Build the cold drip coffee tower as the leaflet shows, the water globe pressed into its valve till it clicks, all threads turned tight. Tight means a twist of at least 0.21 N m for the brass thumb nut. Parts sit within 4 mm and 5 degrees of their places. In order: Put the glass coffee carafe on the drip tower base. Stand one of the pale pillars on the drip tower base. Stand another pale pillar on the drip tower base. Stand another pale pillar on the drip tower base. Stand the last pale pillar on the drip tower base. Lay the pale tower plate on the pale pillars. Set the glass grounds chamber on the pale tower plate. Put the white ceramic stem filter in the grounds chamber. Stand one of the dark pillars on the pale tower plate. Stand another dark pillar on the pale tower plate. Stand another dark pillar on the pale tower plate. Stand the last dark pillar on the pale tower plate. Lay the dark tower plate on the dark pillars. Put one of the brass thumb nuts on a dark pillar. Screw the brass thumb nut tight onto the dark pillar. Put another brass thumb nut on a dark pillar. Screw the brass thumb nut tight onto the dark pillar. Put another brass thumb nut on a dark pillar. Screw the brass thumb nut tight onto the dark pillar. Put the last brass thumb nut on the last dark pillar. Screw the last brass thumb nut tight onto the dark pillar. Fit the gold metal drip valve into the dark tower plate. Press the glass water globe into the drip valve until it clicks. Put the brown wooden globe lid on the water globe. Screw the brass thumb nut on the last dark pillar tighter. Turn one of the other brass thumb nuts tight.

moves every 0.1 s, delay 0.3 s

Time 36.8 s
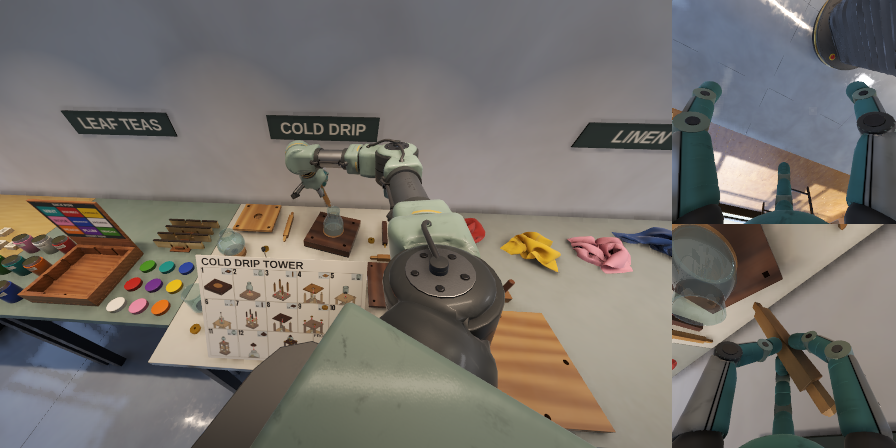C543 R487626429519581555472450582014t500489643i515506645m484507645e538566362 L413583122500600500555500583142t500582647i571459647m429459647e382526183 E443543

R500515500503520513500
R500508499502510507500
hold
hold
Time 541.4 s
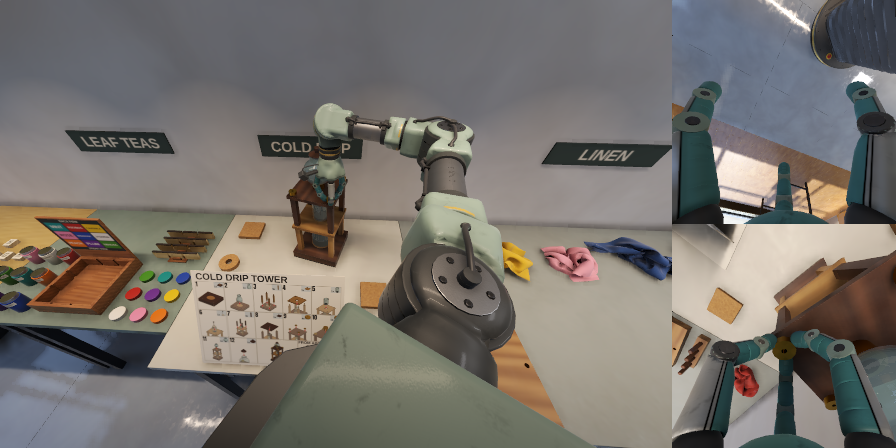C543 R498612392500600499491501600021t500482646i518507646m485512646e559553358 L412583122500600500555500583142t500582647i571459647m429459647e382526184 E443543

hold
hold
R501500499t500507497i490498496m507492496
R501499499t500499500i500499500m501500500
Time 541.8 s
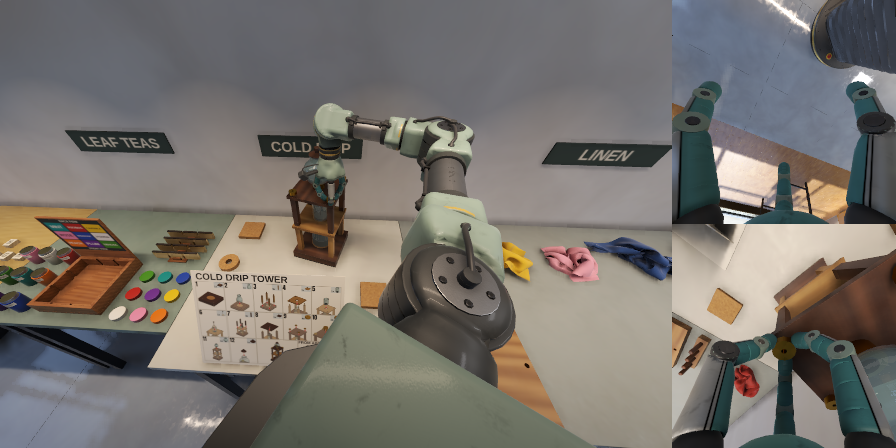C543 R498612392500600499491501600021t500482646i517508646m485511646e559553358 L412583122500600500555500583142t500582647i571459647m429459647e382526184 E443543

R501498499500500500500t500498500i501501500m499501500
R501498499500497500500t500497500i502502500m498501500
R501498499500486500500t500497500i503503500m497501500
R501498499500474500500t500496500i503503500m495501500
R501498499500463500500t500496500i503503500
R501498499500458500500i501502500
R501498499500455500500
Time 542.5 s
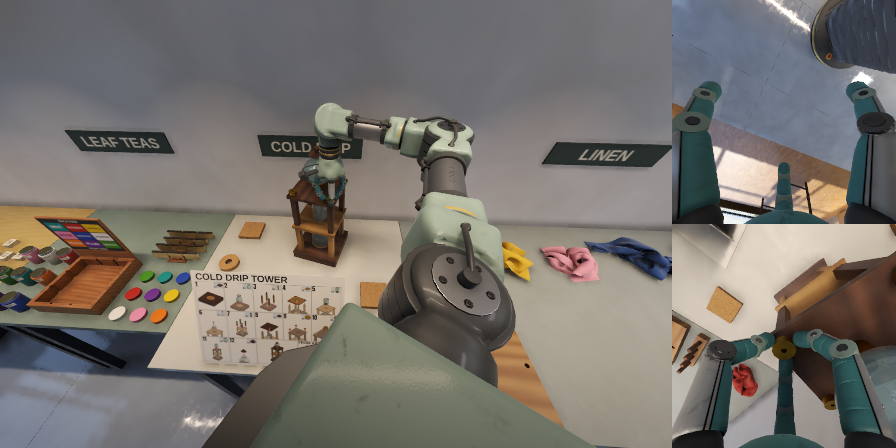C543 R498612392500600499487501599027t500479646i520510646m483512646e559553358 L412583122500600500555500583142t500582647i571459647m429459647e382525184 E443543

R500498499501456500500t500504500i496498500m502498500
R500498498500468500500m503497500
R500498498500482500500t500505500i496498500
R501499498500493500500t500505500i496498500m503498500
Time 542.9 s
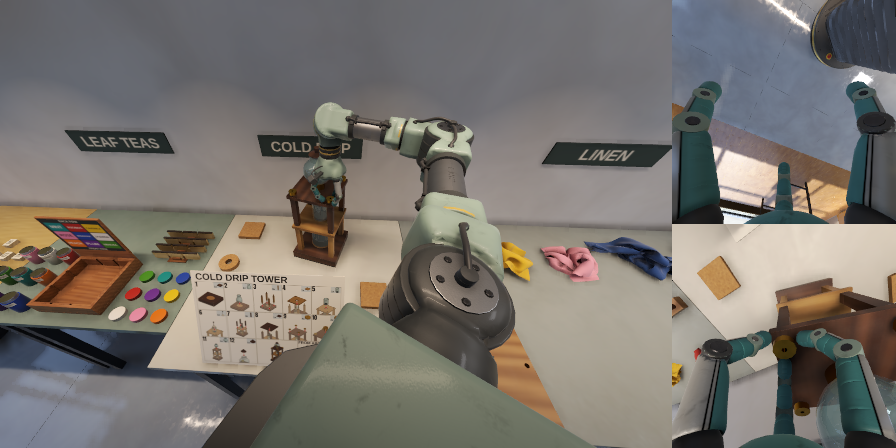C543 R498612393500600499446501584034t500475646i522512646m479513646e559554358 L412583122500600500555500583142t500582647i571459647m429459647e382525184 E443543

R501499499t500505500i496498500m504498500
Rt500499500i501500500
Rt500503499i496497498m503498499
Rt500508496i489493494m509495495
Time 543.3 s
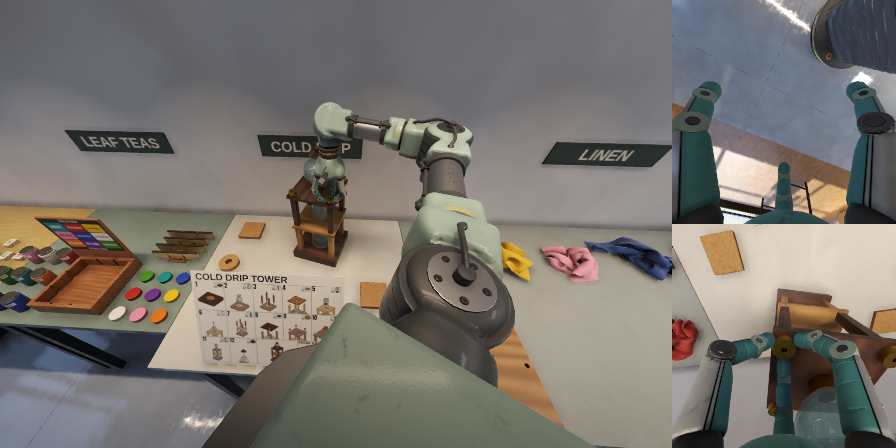C543 R498612392500600499425501566026t500480647i518511647m481511646e559554358 L412583122500600500555500583142t500582647i571459647m429459647e382525184 E443543

Rt500511495i486492493m511493494
hold
Ri488492494
R501499499
R501500499500502500500
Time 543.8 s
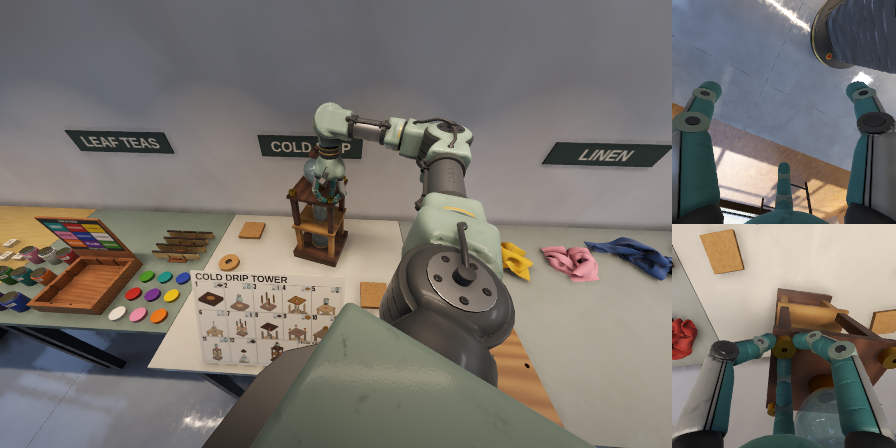C543 R498612392500600499425501566022t500482646i516510646m484510646e559554358 L412583122500600500555500583142t500582647i571459647m429459647e382526184 E443543

R501500499500504500500
R501501499500507500500
R501501499500513500500m511493494
R501501499500521500500t500511495i486491492m512492493
R501500499500527500500t500513494i484490491m513490492e498496501 Le500501503
R501500499500531500500i482491491m513489492
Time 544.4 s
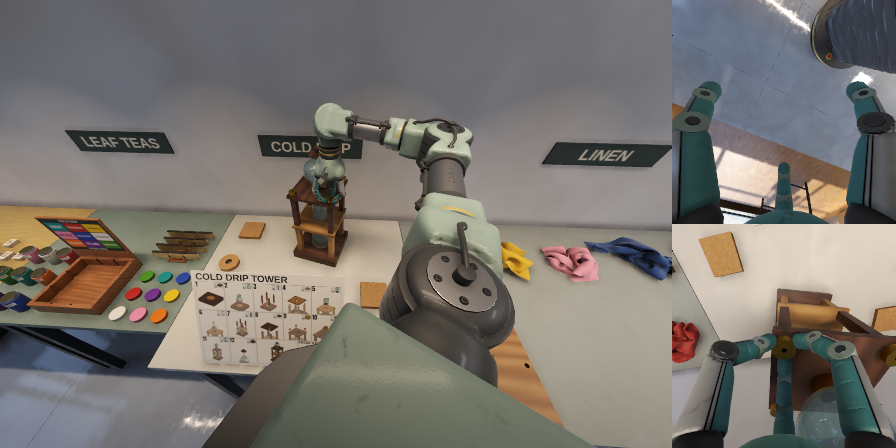C543 R498612393500600499428500570022t500482646i517510646m484510646e559554358 L412583122500600500555500583142t500582647i571459647m429459647e382526184 E443543

R500500499500533500500m512488493
R500500498500534500500i481494491m511487493
R500500498500532500500
R500500498500528500500i480496491m510486493
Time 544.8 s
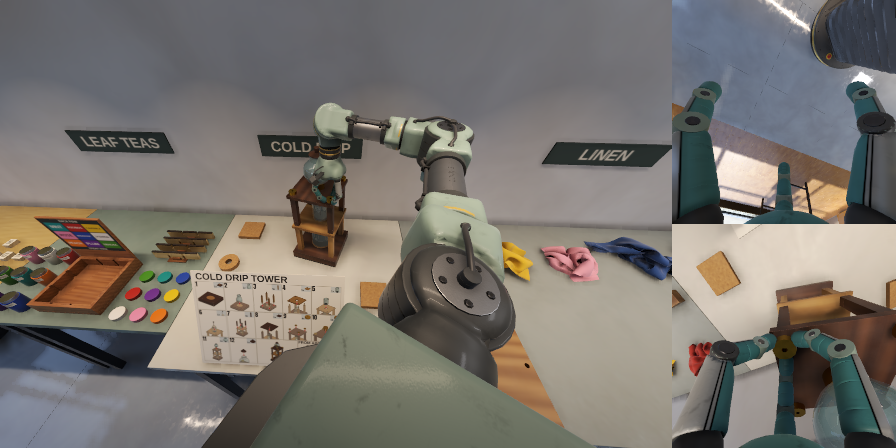C543 R498612393500600499451501587021t500482646i518507646m486512645e559553358 L412583122500600500555500583142t500582647i571459647m429459647e382525184 E443543

R500500499500522500500
R500500499500516500500
R501500500500510500500i478497491
hold
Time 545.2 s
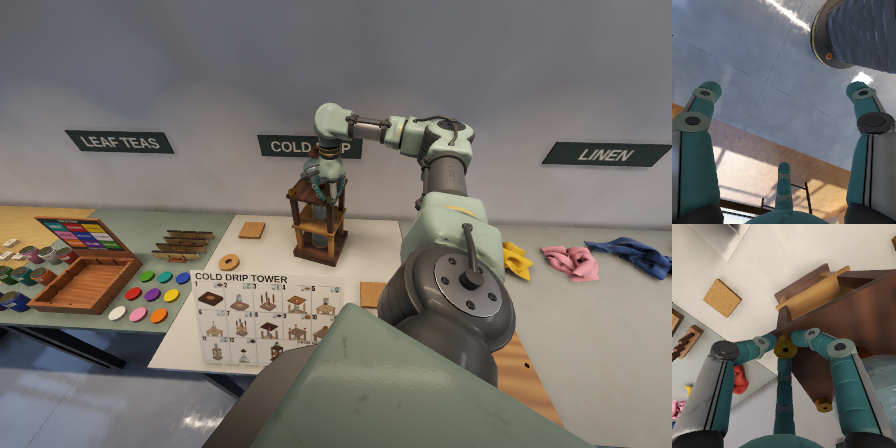C543 R498612392500600499482501598021t500483646i519506646m485509645e559553358 L412583122500600500555500583142t500582647i571459647m429459647e382525184 E443543

Rt501513494i477499490
hold
hold
R501499499500500499500t500506497i489497496m505494497
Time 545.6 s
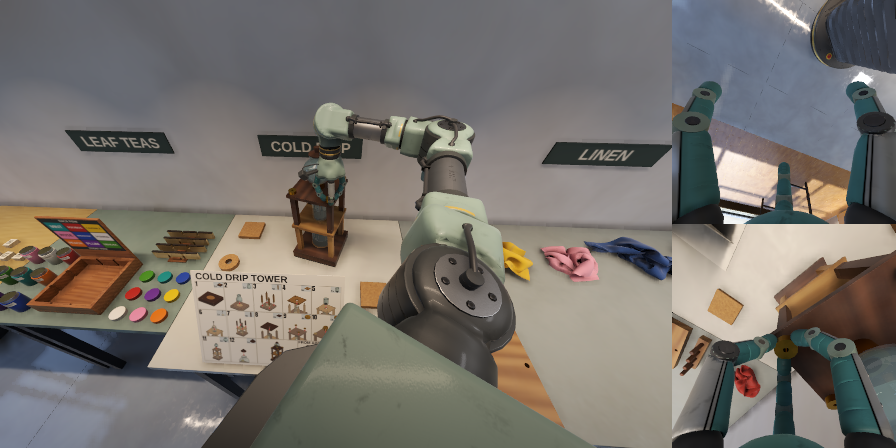C543 R498612393499600499492501600021t500483646i520506646m485509645e559553358 L412583122500600500555500583142t500582647i571459647m429459647e382525184 E443543

R501498499500499499500t500499500i500499500m501500500
R500498499500498500500t500498500i501500500m499501500
R500498499500496500500t500497500i501502500m497502500
R500498499500486500500t500497500i502503500m497502500
R500498499501474500500t500497500i503503500m497502500
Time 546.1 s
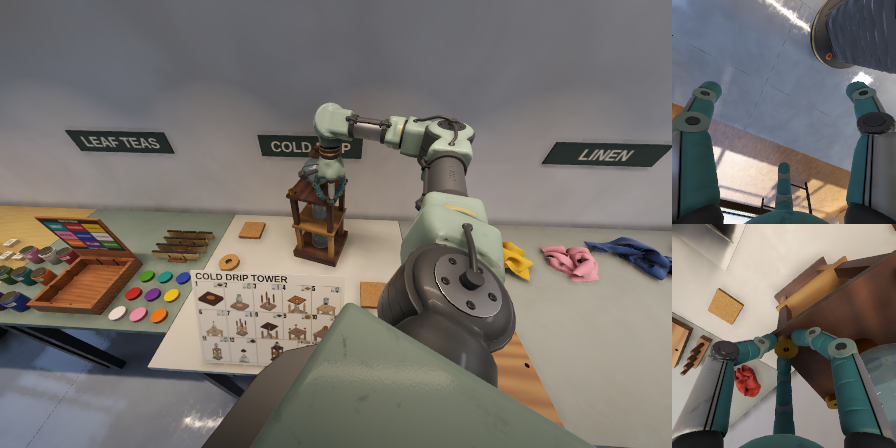C543 R498612393500600499492501600022t500482646i521506646m485509645e559553358 L412583122500600500555500583142t500582647i571459647m429459647e382525184 E443543

R500498499501464500500i502501500m498501500
R501498499500458500500t500498500i500502500m498501500
R501498499500455500500t500498500i499503500m498501501
R501498499500456500500t500504500i495502500m501499501
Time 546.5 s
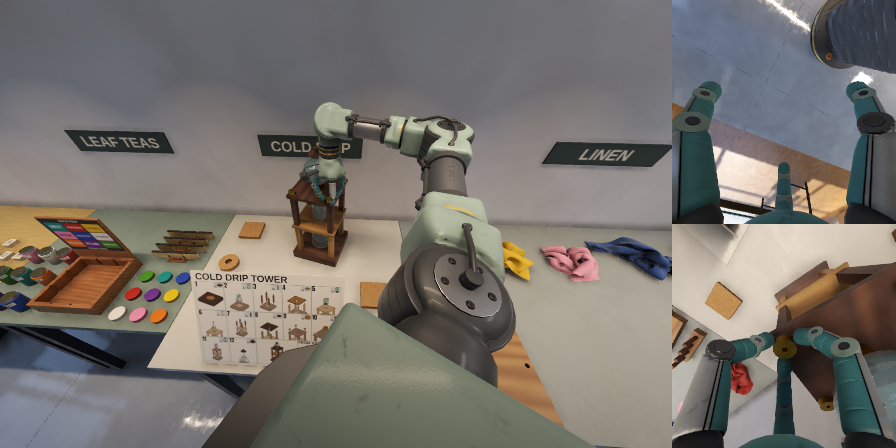C543 R498612392500600499479501598029t500478646i523508646m482511645e559553358 L412583122500600500555500583142t500582647i571459647m429459647e382525184 E443543

R500498499500468500500i495500500
R501498499500482500500m503498500
Rt500504500i496498500m504498500
Rt500499500i496498500m504498500
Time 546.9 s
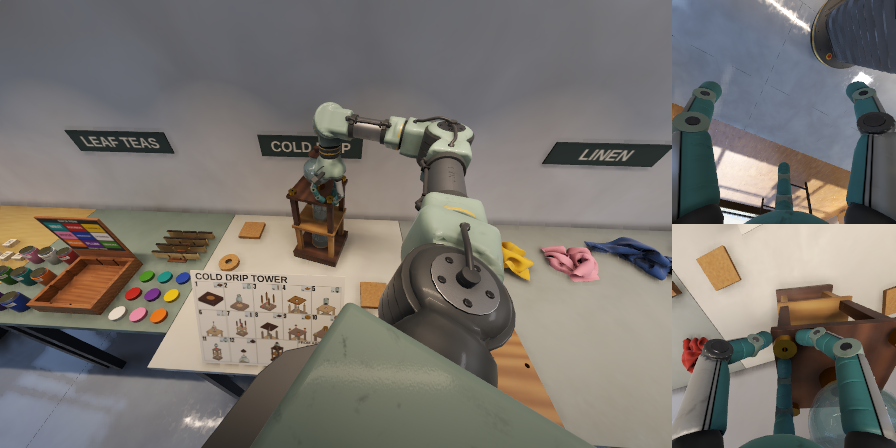C543 R498612392500600500436500577032t500477646i522511646m480512646e559553358 L412583122500600500555500583142t500582647i571459647m429459647e382525184 E443543

Rt500499500i500501500m504498500
Rt500504498i496498498m503498498
Rt500510496i489494494m510494494
R500499498t500512495i486492493m512493493
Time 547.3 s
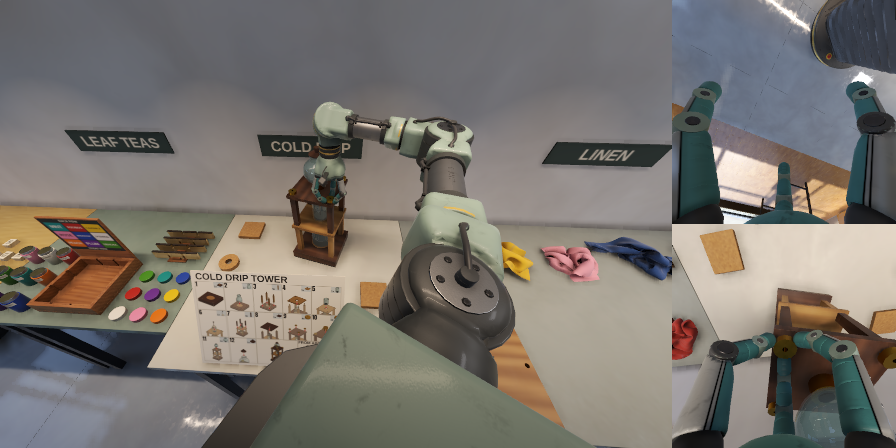C543 R498611393500600500425500566025t500480647i518510647m483510647e559554358 L412583122500600500555500583142t500582647i571459647m429459647e382525184 E443543

R500499498t500510496i487493494
R500499498500501500500
R500499499500503500500
R500499499500507500500
R501499499500514500500
R501499499500521500500
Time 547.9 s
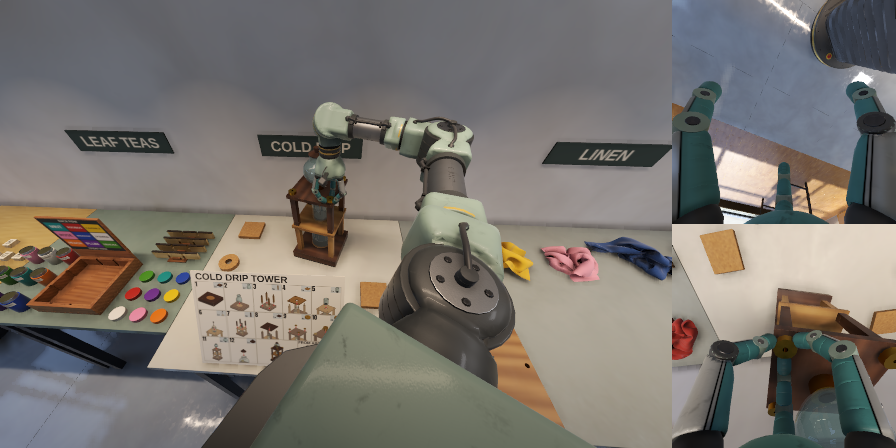C543 R498612392500600500425501566022t500482646i518510646m485509646e559554358 L412583122500600500555500583142t500582647i571459647m429459647e382525184 E443543

R501499499500528500500t500510496i486494494
R500499499500531500500t500511495i483494492m512490493
R501499499501533500500t500512494i481495491m513488491
R501499499501533500500t500513494i479496491m514486491
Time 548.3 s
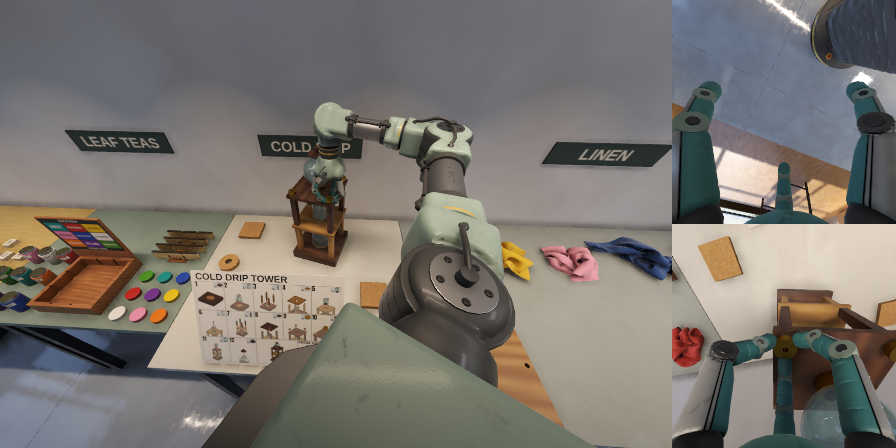C543 R498612393500600499434501575022t500482646i519509646m485510646e559554358 L412583122500600500555500583142t500582647i571459647m429459647e382525184 E443543

R501499499500531500500i479498491m513485491
R501499499500527500500i478499491
R501499499500521500500i478500491m512484491
R501499499500516500500i477501491m511483492
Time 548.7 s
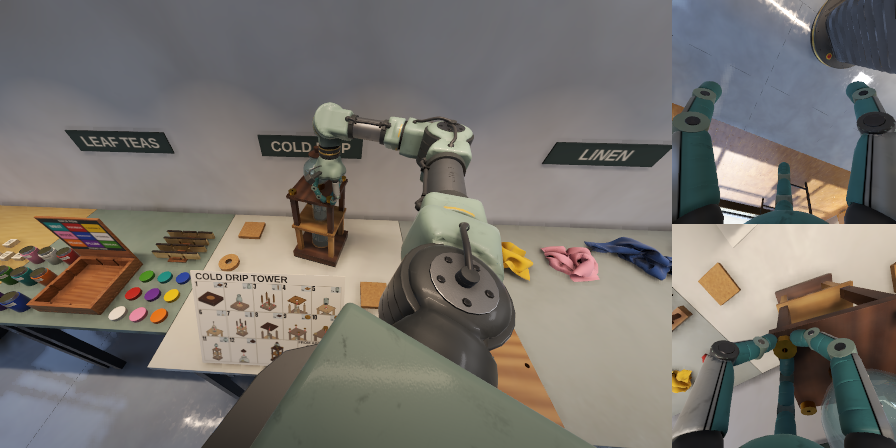C543 R498612392500600500464500593021t500483646i519505646m487512645e559554358 L412583122500600500555500583142t500582647i571459647m429459647e382525184 E443543

hold
Ri477502490m510481491
Ri477503491
hold
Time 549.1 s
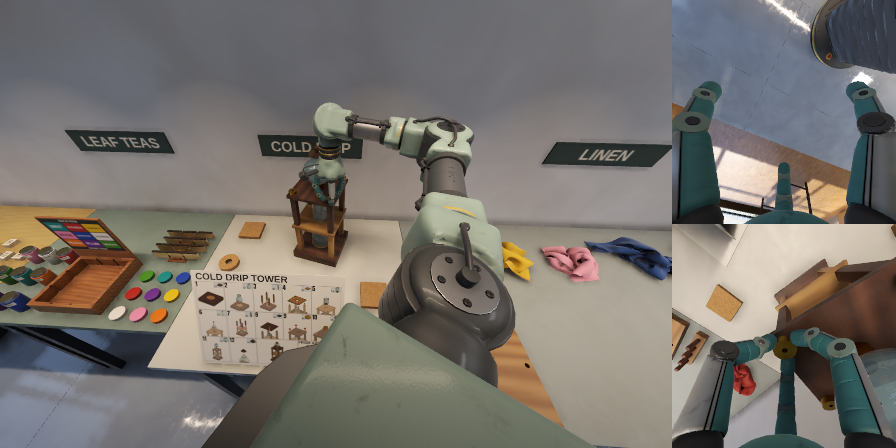C543 R498612392500600499489501599021t500483646i519505646m487513645e559554358 L412583122500600500555500583142t500582647i571459647m429459647e382525184 E443543

Ri481497491m509480491
Ri484493492
Rt500507497i492496496m506493496
R501498499t500501500i500500501m500501500
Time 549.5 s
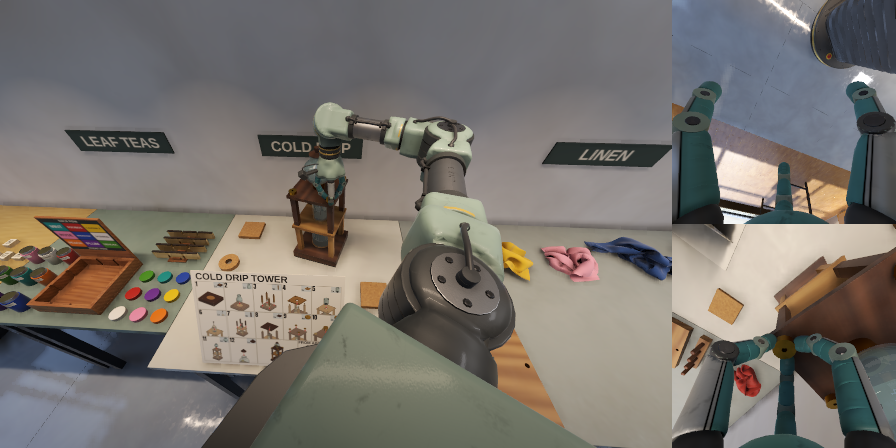C543 R498612392500600499493501600021t500482646i514513645m487512645e559553358 L412583122500600500555500583142t500582647i571459647m429459647e382525184 E443543

Rt500499500i501501500m499501500
R501498499501500500500t500497500i502502500m497501500
R500498499501492500500t500496499i502502499m496501500e497496500
R500498499500480500500i502502500
R500498499500467500500t500498500i502501500
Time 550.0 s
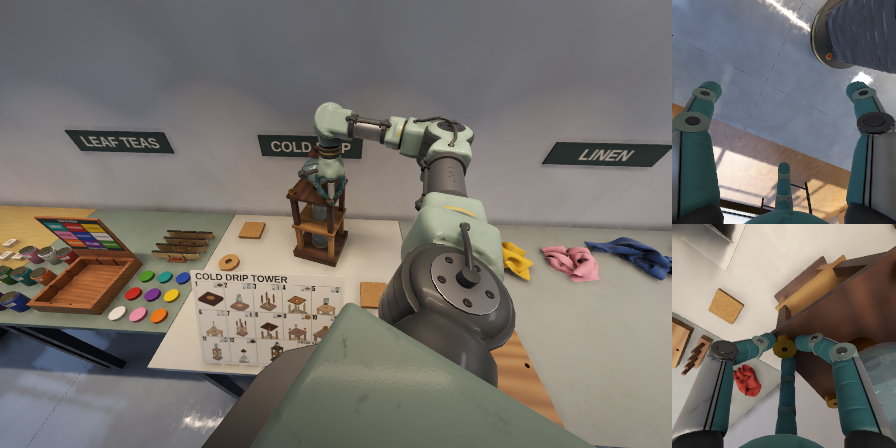C543 R498612392500600499493501600024t500480647i516514646m487514646e559553358 L412583122500600500555500583142t500582647i571459647m429459647e382525184 E443543

R500498498500459500500t500498500i502499500m496499500
R500499498500455500500t500498501i503498501m496499501
R501498499500453500500i503498501m496498501
R501499499500460500500t500504501i499496501m501496501
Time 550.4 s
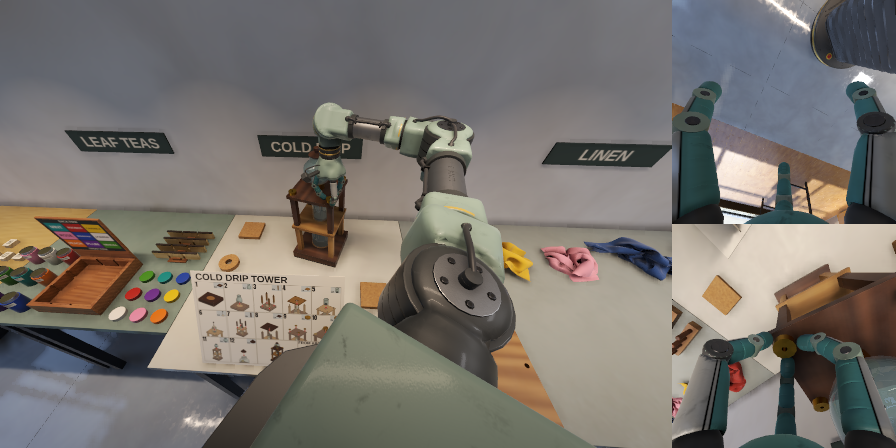C543 R498612392500600500470501595031t500477646i518516646m483515646e559553358 L412583122500600500555500583142t500582647i571459647m429459647e382525184 E443543

Ri497496500
R501498499500488500500t500505500i496496500m504497500
Rt500506500i495497500m505497500
Rt500506500i500499500
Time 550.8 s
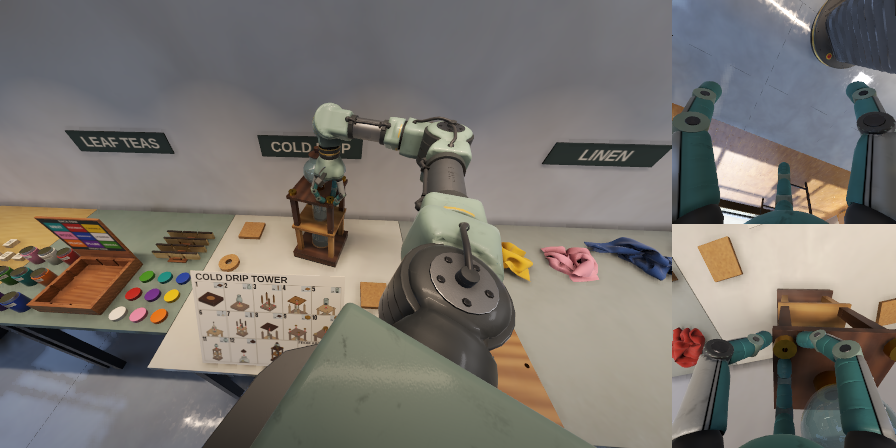C543 R498612392500600500429501571031t500477647i520512647m480512647e559554358 L412583122500600500555500583142t500582647i571459647m429459647e382525184 E443543

Rt500501499i498498499m501499499
Rt500506496i490494495m509495495
Rt500511494i484490491m514492492
R500499498
R500499498500501500500i485491492m514493493
